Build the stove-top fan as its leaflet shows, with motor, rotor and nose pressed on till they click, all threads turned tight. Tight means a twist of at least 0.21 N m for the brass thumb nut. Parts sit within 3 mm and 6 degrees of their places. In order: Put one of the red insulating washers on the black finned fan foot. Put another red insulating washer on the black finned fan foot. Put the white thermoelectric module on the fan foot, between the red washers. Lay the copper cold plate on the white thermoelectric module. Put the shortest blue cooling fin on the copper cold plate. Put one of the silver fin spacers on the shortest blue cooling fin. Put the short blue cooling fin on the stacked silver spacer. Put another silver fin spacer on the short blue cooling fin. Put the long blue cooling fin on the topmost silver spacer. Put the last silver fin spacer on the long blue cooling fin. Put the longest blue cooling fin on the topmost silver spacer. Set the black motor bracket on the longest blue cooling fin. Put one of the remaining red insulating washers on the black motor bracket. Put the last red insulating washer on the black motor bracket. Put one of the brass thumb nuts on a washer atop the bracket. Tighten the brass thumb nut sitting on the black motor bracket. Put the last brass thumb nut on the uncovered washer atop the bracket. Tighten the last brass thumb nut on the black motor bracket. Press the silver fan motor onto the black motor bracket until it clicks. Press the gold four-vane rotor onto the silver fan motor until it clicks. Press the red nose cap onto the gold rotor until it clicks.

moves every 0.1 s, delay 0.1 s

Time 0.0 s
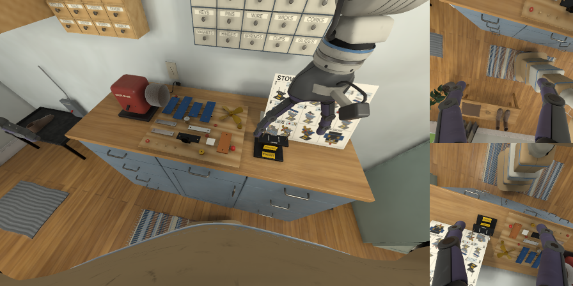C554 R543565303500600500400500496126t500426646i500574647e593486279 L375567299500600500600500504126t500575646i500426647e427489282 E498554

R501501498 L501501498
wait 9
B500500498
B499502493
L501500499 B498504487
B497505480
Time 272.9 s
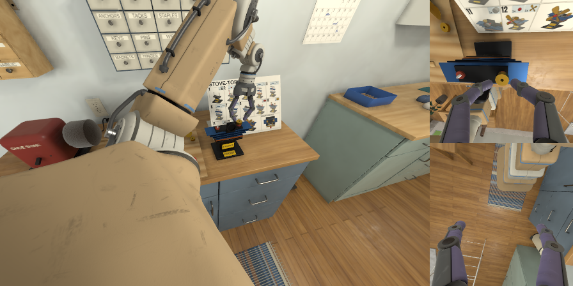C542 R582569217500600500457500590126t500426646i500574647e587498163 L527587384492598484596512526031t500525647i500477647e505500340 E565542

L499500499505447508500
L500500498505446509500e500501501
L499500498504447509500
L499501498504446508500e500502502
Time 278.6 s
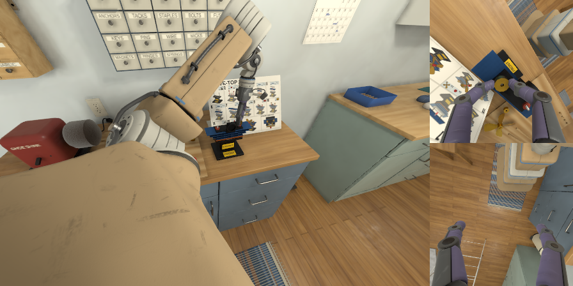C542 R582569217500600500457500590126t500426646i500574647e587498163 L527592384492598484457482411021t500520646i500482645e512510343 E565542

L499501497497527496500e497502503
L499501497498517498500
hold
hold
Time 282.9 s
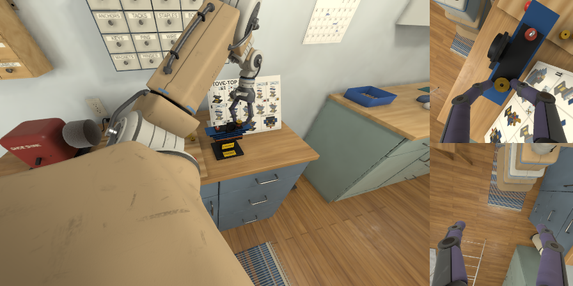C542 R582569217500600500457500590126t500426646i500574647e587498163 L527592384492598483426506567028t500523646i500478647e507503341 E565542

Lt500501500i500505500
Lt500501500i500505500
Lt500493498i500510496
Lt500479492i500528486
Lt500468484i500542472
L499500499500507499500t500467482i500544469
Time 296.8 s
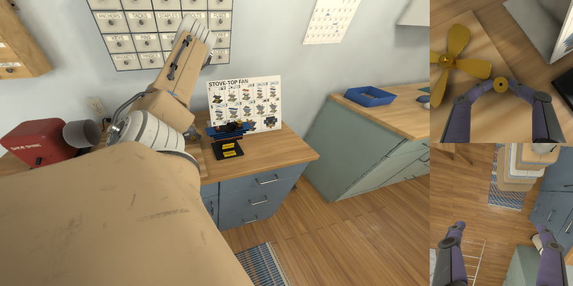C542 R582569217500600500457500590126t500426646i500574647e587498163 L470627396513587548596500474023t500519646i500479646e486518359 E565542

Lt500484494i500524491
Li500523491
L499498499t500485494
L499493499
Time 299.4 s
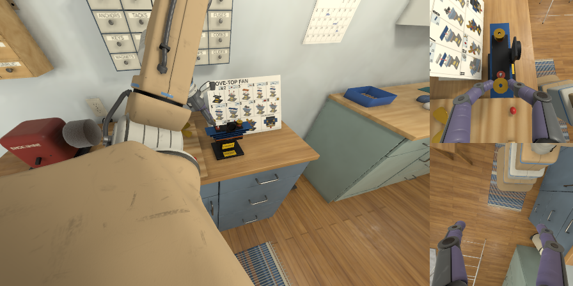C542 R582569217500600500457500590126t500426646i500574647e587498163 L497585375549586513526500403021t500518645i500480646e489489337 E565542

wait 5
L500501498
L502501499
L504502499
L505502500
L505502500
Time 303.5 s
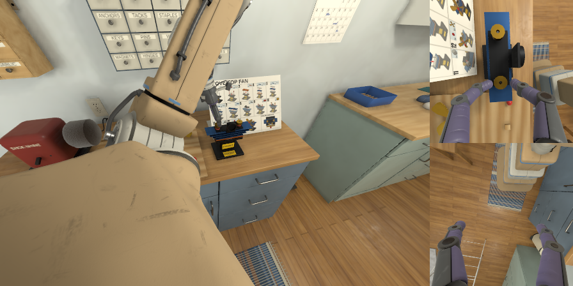C542 R582569217500600500457500590126t500426646i500574647e587498163 L502586377525597499525492403031t500524646i500476646e503493333 E565542

L500500500495501509500
L499500500495499507500
L499500499496488504500
L499501498496476503500
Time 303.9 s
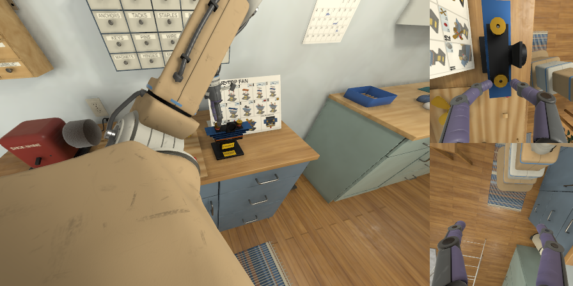C542 R582569217500600500457500590126t500426646i500574647e587498163 L502586377514599492526489404032t500524646i500476646e506495333 E565542

L499501497496470503500e493493497
L500500498496467503500
L500500499495459503500
L500500499494451504500
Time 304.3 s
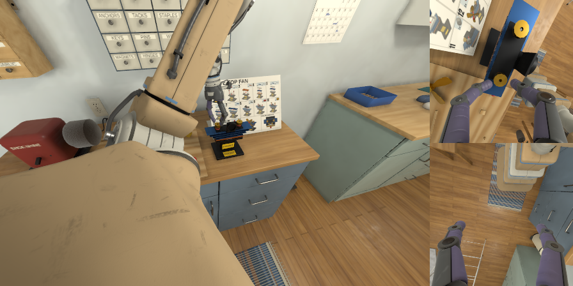C542 R582569217500600500457500590126t500426646i500574647e587498163 L502586377513599491569485429032t500524646i500476646e504493333 E565542

L499500498494447505500
L499500498494447505500e489491497
L499500498493447505500
L499500498493445504500
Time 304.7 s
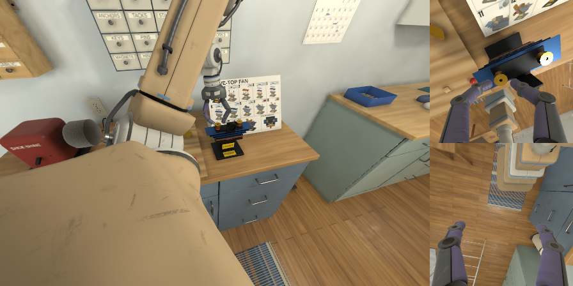C542 R582569217500600500457500590126t500426646i500574647e587498163 L502586377513599491599487501032t500524646i500476646e500490332 E565542

L499501499494445505500
L500501499493447505500
L500500498493446505500e486494499
L500500498493446505500
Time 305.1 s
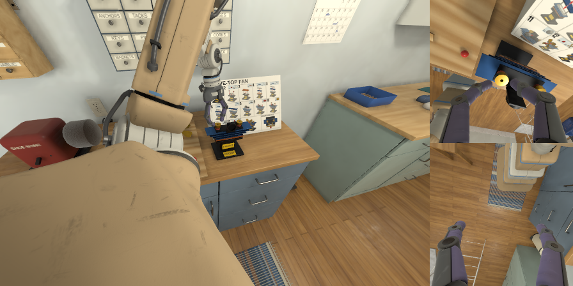C542 R582569217500600500457500590126t500426646i500574647e587498163 L502587377513599491574496567032t500524646i500476646e496488332 E565542

L499500498494447504500
L499500499493446505500e496498499
L500500499493447505500e502500500
L500501499493446505500
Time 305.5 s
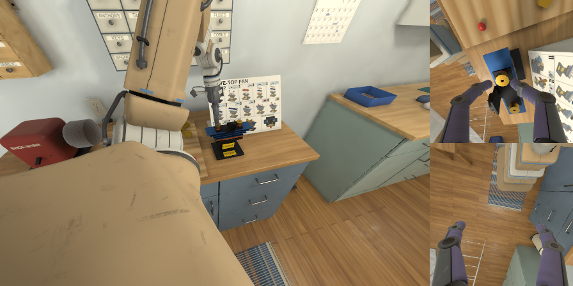C542 R582569217500600500457500590126t500426646i500574647e587498163 L502586377513599491492510599032t500524646i500476646e491486332 E565542

L499500498493446504500e501500499
L499500498493445504500
L499500498493446505500e502500499
L499500498493445505500
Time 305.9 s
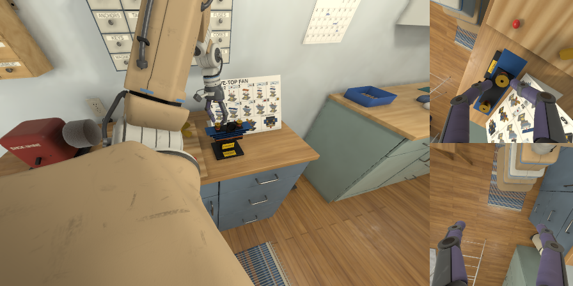C542 R582569217500600500457500590126t500426646i500574647e587498163 L502586377513599492422515561032t500524646i500476646e491486332 E565542

L500501499493446504500e500500500
L500501499493447504500e502501500
L499502499493448505500
L499504498494450504500e496500501
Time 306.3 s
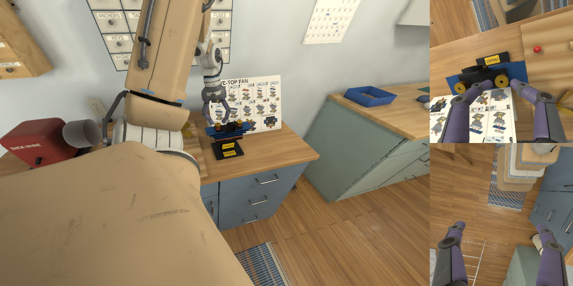C542 R582569217500600500457500590126t500426646i500574647e587498163 L502587377513599492402511484032t500524646i500476646e492486332 E565542

L500506498495458503500e495500502
L500507498496467503500
L499507499496471502500
L499507499497474502500
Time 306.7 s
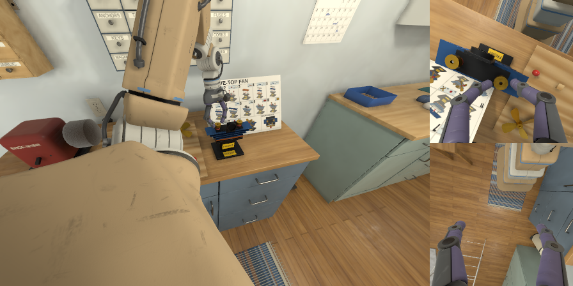C542 R582569217500600500457500590126t500426646i500574647e587498163 L502589377513599492424504435032t500524646i500476646e490486333 E565542

L499504499498484501500
L500501498
hold
hold
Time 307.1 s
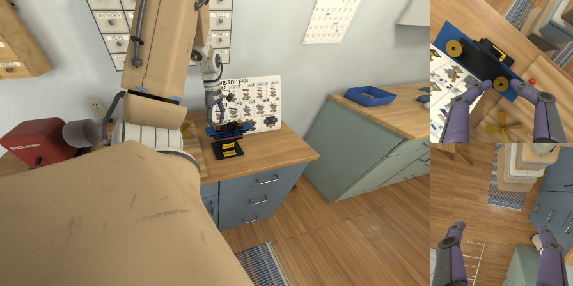C542 R582569217500600500457500590126t500426646i500574647e587498163 L502590377513599491443500418032t500524646i500476646e488487334 E565542

Lt500496500i500504500
hold
Li500504500
Lt500496500i500499500
Lt500498500i500503499
Lt500495498i500510497
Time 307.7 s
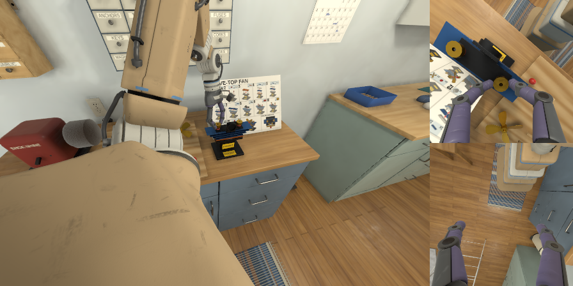C542 R582569217500600500457500590126t500426646i500574647e587498163 L502590377513599491443500418025t500520646i500478646e488487334 E565542

Lt500491497i500517495
Lt500491496i500516494
L499500498501502500500t500490497i500516495
L499500498502513499500
L499500498503524498500
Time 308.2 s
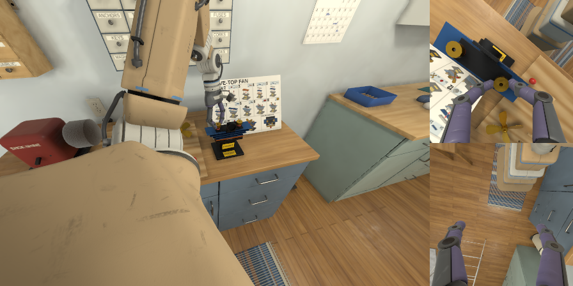C542 R582569217500600500457500590126t500426646i500574647e587498163 L502590377513599492442501419022t500519645i500480646e488487334 E565542

L499500499504530498500
L499501499504532497500t500492497i500513495
L499500498505540496500t500496498i500508497
L499500498507548496500t500497499i500507498
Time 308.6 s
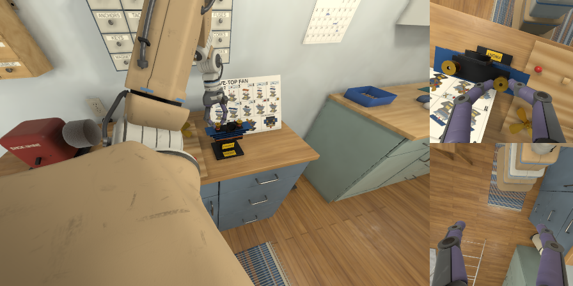C542 R582569217500600500457500590126t500426646i500574647e587498163 L502590377513599491417506444021t500518645i500480646e491488334 E565542

L500501498508553495500i500508497
L499501498507555495500t500495499i500510497
L499500499507554495500t500494498i500511496
L499500499507555495500t500493498i500513496
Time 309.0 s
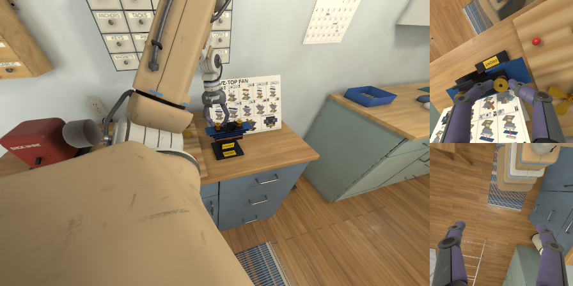C542 R582569217500600500457500590126t500426646i500574647e587498163 L502590377513599492402514514022t500519645i500480646e497490334 E565542

L500501498507554495500e508504500
L500501498508556495500t500492497i500515495
L499500498508555495500t500491497i500515494
L499501498507555495500
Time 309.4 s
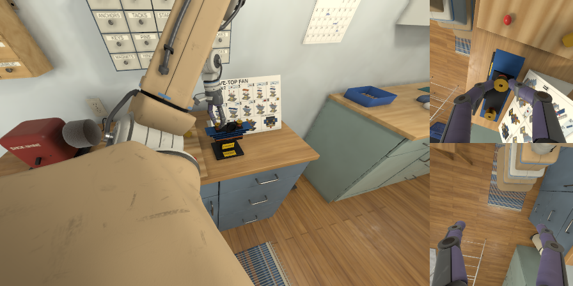C542 R582569217500600500457500590126t500426646i500574647e587498163 L502590377513599491445515582021t500519645i500481646e501492334 E565542

L499501498507554495500i500514495
L499500498508555495500t500490496
L499500498508555495500e507505500
L499501498507555495500
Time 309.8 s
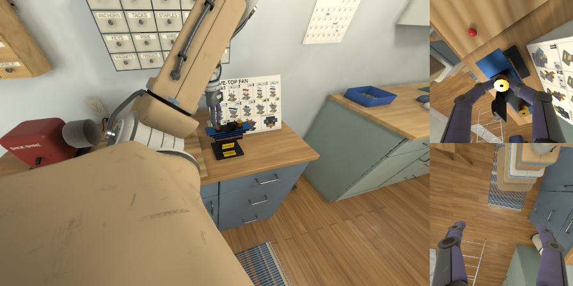C542 R582569217500600500457500590126t500426646i500574647e587498163 L502590377513599492534503594021t500520646i500482646e506496334 E565542

L499501498507554495500
L500500498508554495500
L500500498508555495500t500488496i500511497
L500500498507555495500e503504501
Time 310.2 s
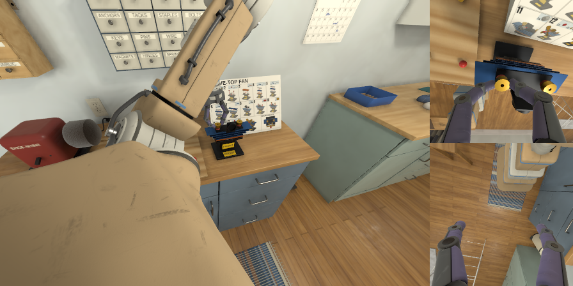C542 R582569217500600500457500590126t500426646i500574647e587498163 L502590377513599491588493548021t500520646i500483645e509499335 E565542

L499501498507555495500e498498500
L499501498507555494500
L499501498507555494500e498498500
L499501498507554495500
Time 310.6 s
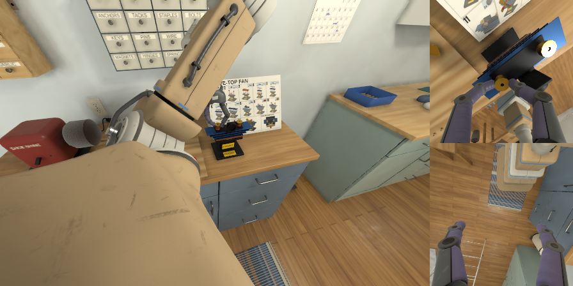C542 R582569217500600500457500590126t500426646i500574647e587498163 L502590377513599491589485458021t500520646i500483645e511500336 E565542

L499501497507552495500e498498499
L499501498506548495500e497497499
L499501498505539496500
L499501498504532497500
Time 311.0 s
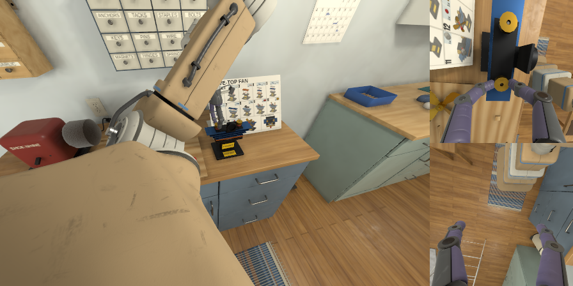C542 R582569217500600500457500590126t500426646i500574647e587498163 L502590377513599491532488406021t500519646i500482646e510500335 E565542

L499501498504529497500
L499501498503526497500e498498500
L499501498502516499500
hold
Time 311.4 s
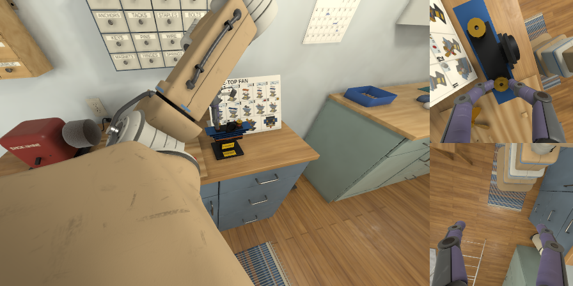C542 R582569217500600500457500590126t500426646i500574647e587498163 L502590377514599491487493401021t500519646i500481646e511501336 E565542

L499501498500501500500
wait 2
Lt500495498i500507498
L499500498t500501500i500501500
L499496498t500502500i500498500
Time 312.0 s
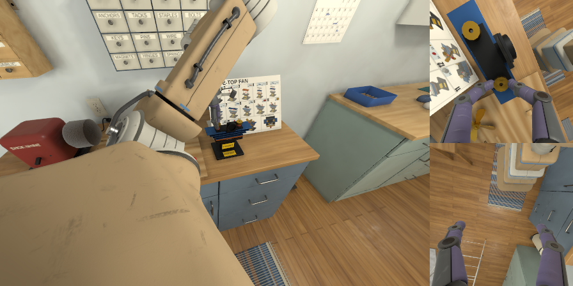C542 R582569217500600500457500590126t500426646i500574647e587498163 L502590377513599491482494402021t500519646i500481646e511501336 E565542

L499493499500498500500t500504500i500496500
L499492499498488501500
L499492498497476502500i500498500
L500496498496471502500t500502500e493490496
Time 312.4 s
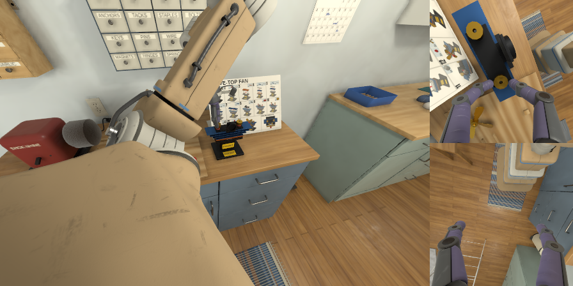C542 R582569217500600500457500590126t500426646i500574647e587498163 L502588377513599491490492401028t500522646i500477646e510499335 E565542

L500499498496468503500e493491497
L499500499495460504500
L499500499494452504500
L500500498493448504500i500499500
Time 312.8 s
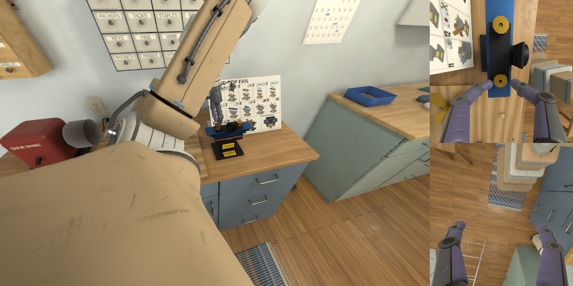C542 R582569217500600500457500590126t500426646i500574647e587498163 L502587377513599491540487409031t500524646i500477646e507496334 E565542

L500500498493447505500e490491497
L499500498493446505500
L499500498493446505500
L500500499493446505500
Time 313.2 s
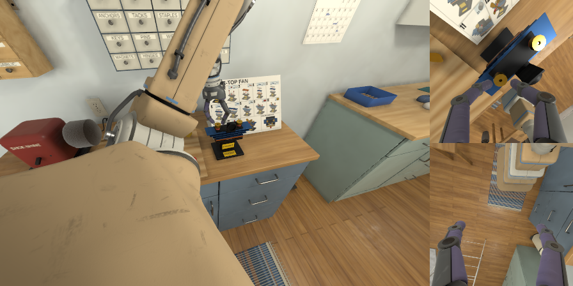C542 R582569217500600500457500590126t500426646i500574647e587498163 L502587377513599491589484456032t500524646i500476646e503493333 E565542

L500501499493446505500e488492498
L499501499493445505500
L499500498493446505500
L500500498493446505500
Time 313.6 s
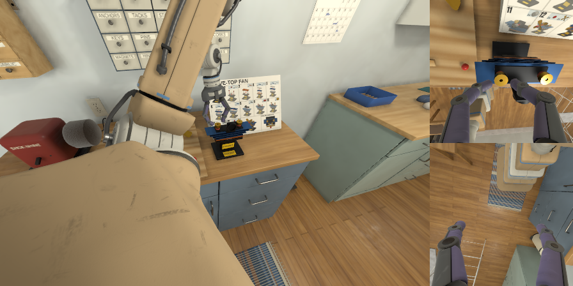C542 R582569217500600500457500590126t500426646i500574647e587498163 L502587377513599491588492546032t500524646i500476646e499490333 E565542

L500500498493445505500
L499500498493447505500
L499500498493447505500e486494499
L499500499493447505500
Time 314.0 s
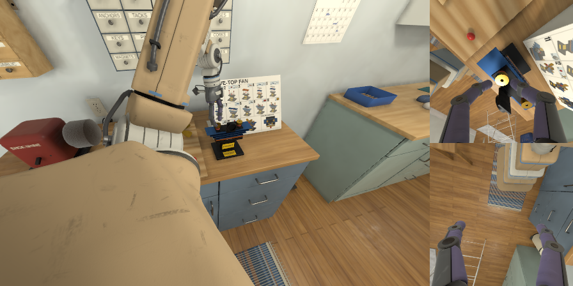C542 R582569217500600500457500590126t500426646i500574647e587498163 L502587377513599491537503593032t500524646i500476646e495488332 E565542

L500500499493446504500e493497500
L500500499493447504500
L499501498493446505500e501500499
L499501498493446505500
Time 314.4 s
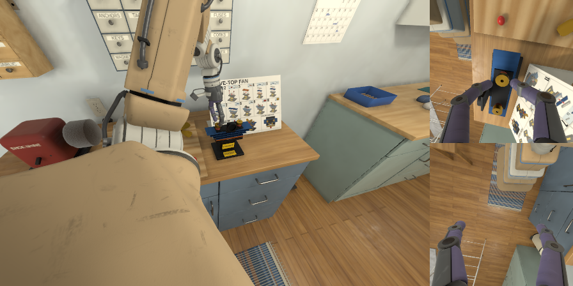C542 R582569217500600500457500590126t500426646i500574647e587498163 L502587377514599491449515585032t500524646i500476646e490486332 E565542

L500500498492446505500e501500500
L500500498492447504500e503501500
L499501499493446505500
L499502499493450505500
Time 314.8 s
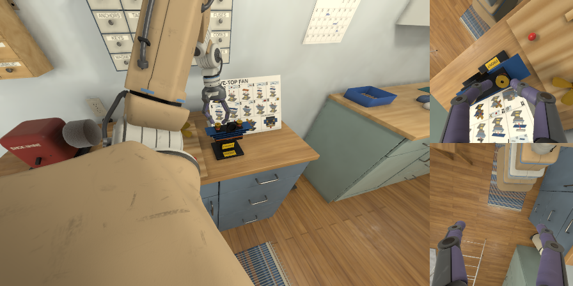C542 R582569217500600500457500590126t500426646i500574647e587498163 L502587377513599491406516529032t500524646i500476646e491486332 E565542

L499504499494453504500
L500506498495461503500
L500507498496469502500
L499507498496471502500
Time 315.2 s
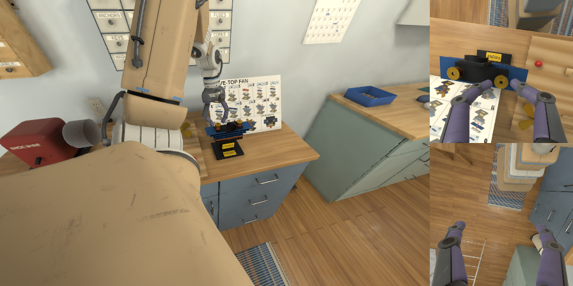C542 R582569217500600500457500590126t500426646i500574647e587498163 L502588377513599491413507451032t500524646i500476646e488486333 E565542

L499506499497474503500
L500504499498484502500
hold
hold
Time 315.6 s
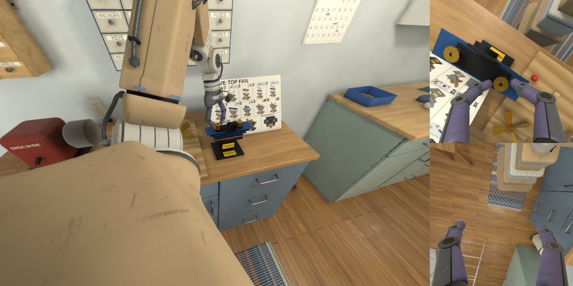C542 R582569217500600500457500590126t500426646i500574647e587498163 L502590377513599491435502424032t500524646i500476646e487487335 E565542

L499500498
Lt500496500i500505500
hold
Lt500496500
Lt500496500i500499500
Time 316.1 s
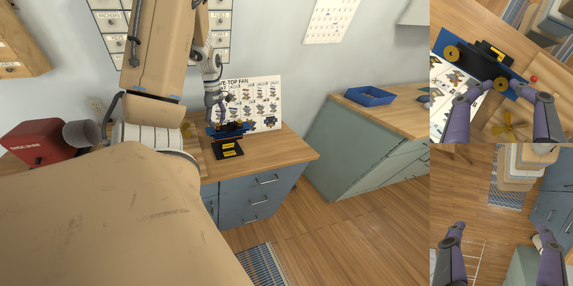C542 R582569217500600500457500590126t500426646i500574647e587498163 L502590377513599491436502424026t500521646i500478647e486486335 E565542

Lt500500501i500501499
Lt500497499i500508498
Lt500493497i500515495
Lt500490496i500518494
L499500498501502500500
L499500498502512499500t500490496
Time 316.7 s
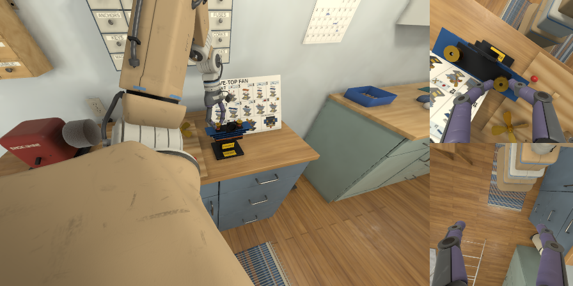C542 R582569217500600500457500590126t500426646i500574647e587498163 L502590377513599491435502424022t500519646i500480646e486486335 E565542

L499500498503524498500
L499500498504529497500
L499500498505532497500t500491497
L499500498506540496500
